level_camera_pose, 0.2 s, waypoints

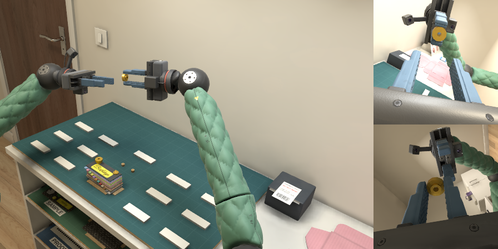R -147 431 979, -93 12 35, 4 97 -24, 23. L -222 462 1003, 93 -12 -36, -38 -21 -90, 42. Camera 1606, 3 51 86, 100 -6 0
R463608495407512535504597476023 L445615501593488464462479410042

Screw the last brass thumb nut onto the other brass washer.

R463608495407513535504597475019 L446614500593489465463479409042
